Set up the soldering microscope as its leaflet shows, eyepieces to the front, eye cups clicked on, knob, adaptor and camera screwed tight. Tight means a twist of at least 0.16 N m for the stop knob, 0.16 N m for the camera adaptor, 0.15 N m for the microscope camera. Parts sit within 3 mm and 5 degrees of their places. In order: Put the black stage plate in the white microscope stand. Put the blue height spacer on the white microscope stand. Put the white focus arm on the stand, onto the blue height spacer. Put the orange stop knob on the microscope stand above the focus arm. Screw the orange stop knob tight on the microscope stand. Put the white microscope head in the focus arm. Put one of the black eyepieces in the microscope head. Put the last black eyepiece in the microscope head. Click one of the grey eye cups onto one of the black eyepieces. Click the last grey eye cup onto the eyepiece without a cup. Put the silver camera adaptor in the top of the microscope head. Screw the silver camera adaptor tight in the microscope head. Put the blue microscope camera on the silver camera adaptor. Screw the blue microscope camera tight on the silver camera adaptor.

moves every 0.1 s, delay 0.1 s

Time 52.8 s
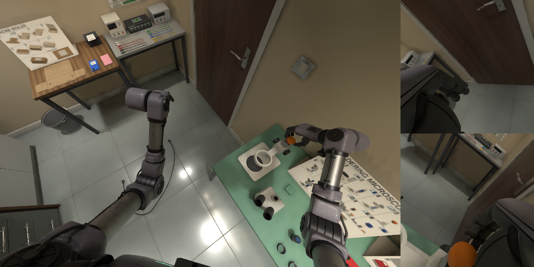C566 R611663315500600499465501594035t515522624i523572625m505572625r488565622l468567609e589638222 L455645348500600500478500402096t515512623i526395624m505394625r484394622l460398603e448644260 E513565

R500502500500553500500t502516497i499488498m500495499
R500502500500554499500t502515497i499489498
R500501500500553499500m500496499
R500502500500552499500t502515497i499490498
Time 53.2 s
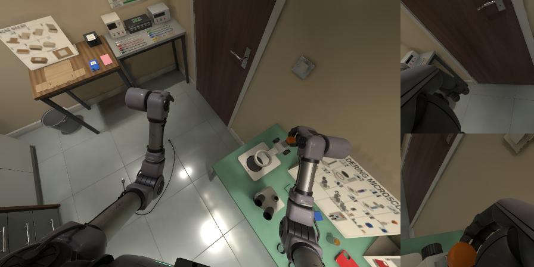C566 R611663315499600500542500591035t514521624i523571625m505571625r488565622l468567609e571646224 L455645348500600500478500402096t515512623i526395624m505394625r484394622l460398603e448644260 E513565

R500502500499554499500t502514497i499491498m500497499
R499501500499553499500t502513497
R499502500499553499500i499492498
R499502500499554500500t503513498
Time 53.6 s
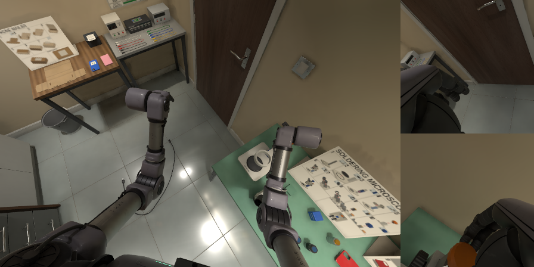C566 R611663315499600501594500533035t515521624i523571625m505571625r488565622l468567609e557643237 L455645348500600500478500402096t515512623i526395624m505394625r484394622l460398603e448644260 E513565

R499501501499553500500t503514497i499491498
R500501501499553500500t503516497i499490498m500496499
R499501500499545499500t503517496
R499501500499536499500i499490498
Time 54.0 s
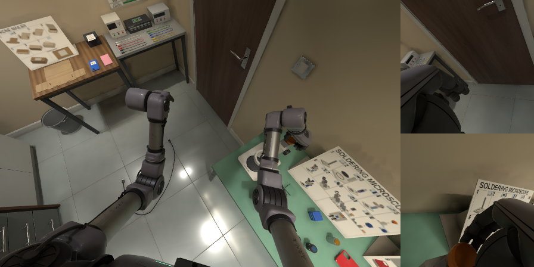C566 R611664315500600501591501458035t514521624i523571625m505571625r488565622l468567609e557631253 L455645348500600500478500402096t515512623i526395624m505394625r484394622l460398603e448644260 E513565

R500501500499521500500
hold
hold
hold
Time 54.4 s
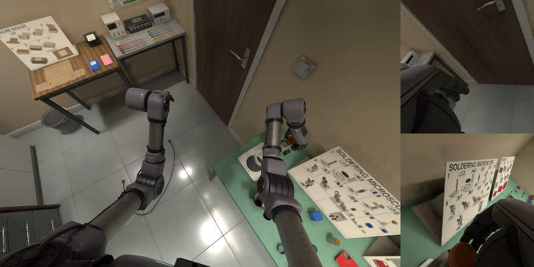C566 R611664315501600500577500437035t514521624i523571625m505571625r488565622l468567609e559626257 L455645348500600500478500402096t515512623i526395624m505394625r484394622l460398603e448644260 E513565

R500500500500499501500t503512498i499492499m500497500
R500500500500497501500t501504500i500497500m500499500
R500500500500495500500t500499500i500500499m500500499
R500500500500491500500i500501500m500501500r500501500l500501500
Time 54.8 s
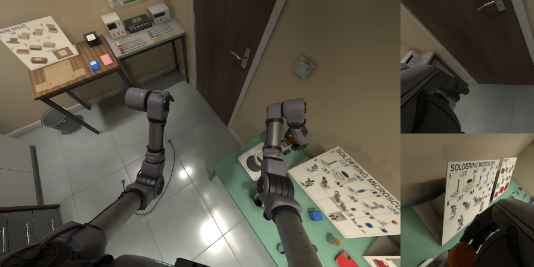C566 R611663315500600500580500440037t514520624i523572626m505572625r488565622l468567609e559627256 L455645348500600500478500402096t515512623i526395624m505394625r484394622l460398603e448644260 E513565

R500501501500475500500i500501500r500502500l500502500
R500501501500457500500t499500500i500501500m500502500
R499501499500449500500t499497500i500503500m500503500r500504500l499504500
R500500498500446500500t500496500i500503500m500504500
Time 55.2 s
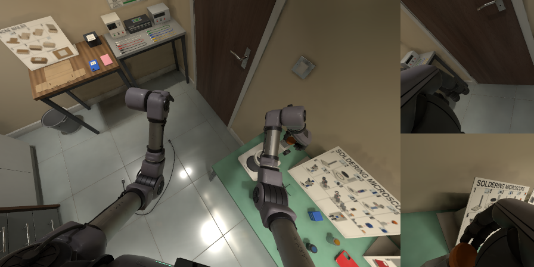C566 R611664315499600500599501490041t514519624i523574625m505574625r487568622l467569609e556638245 L455645348500600500478500402096t515512623i526395624m505394625r484394622l460398603e448644260 E513565

R500499499500447499500t500497500i500503500m500503500r500504500l499504500
R501500500500447499500t501499500r500505500l499505500
R500500500501447500500r499507500l499506500
R501499500501447501500l499505500
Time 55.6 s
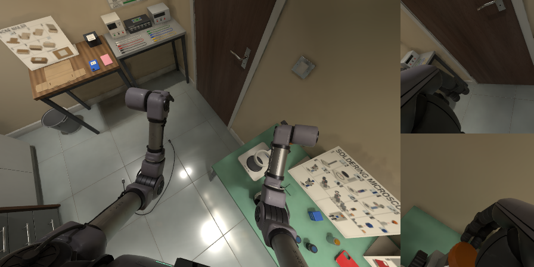C566 R611664315501600499577500564046t514516624i523577625m505577625r487574622l466575609e563646230 L455645348500600500478500402096t515512623i526395624m505394625r484394622l460398603e448644260 E513565

R500499500500448501500
R500500500500446501500
R500500500500446501500
R501499500501447501500
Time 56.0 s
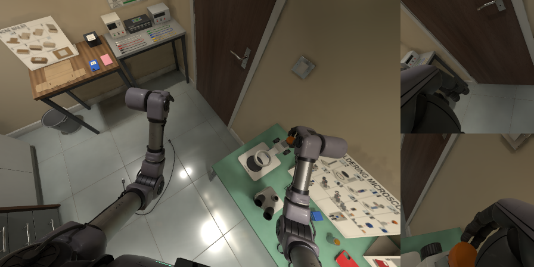C566 R611664315501600499509501600046t515516624i523577625m505577625r487577622l465578609e581643221 L455645348500600500478500402096t515512623i526395624m505394625r484394622l460398603e448644260 E513565

R501499500501447502500
R501499500500448502500
R501499500500448501500
R501498500500451501500
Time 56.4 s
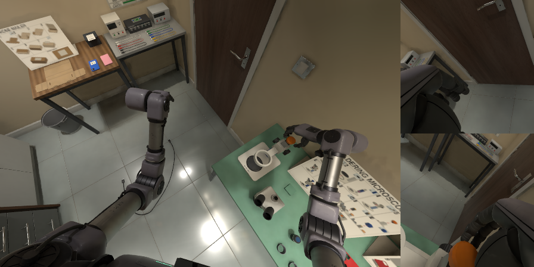C566 R611664315501600500436501577046t515516624i523577625m505577625r487577622l465578609e592632228 L455645348500600500478500402096t515512623i526395624m505394625r484394622l460398603e448644260 E513565

R500498500500468502500
hold
hold
R500500500499500500500
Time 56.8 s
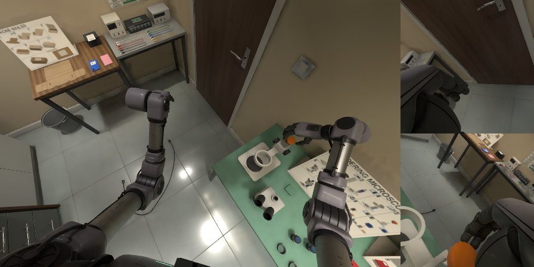C566 R611664315500600500417500556046t515516624i523577625m505577625r487577622l465578609e593627235 L455645348500600500478500402096t515512623i526395624m505394625r484394622l460398603e448644260 E513565

hold
R500500500
Rt500502500i500498500m500499500r500498500l500498500
Rt500505500i500495500m500495500r500495500l501495500
Rr500495500
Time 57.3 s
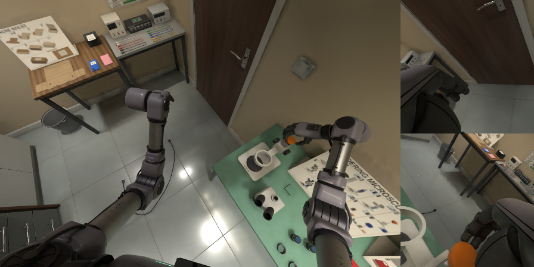C566 R611663315500600500417500555045t515517624i523576625m505577625r487576622l466577609e593627236 L455645348500600500478500402096t515512623i526395624m505394625r484394622l460398603e448644260 E513565

Rt500504500i500495500m500496500r500495500l501495500
Rt500499500i500499500m500501500
Rt501512498i499493498m500498499r500496500l501496500
Rt502526493i499487496m500494498
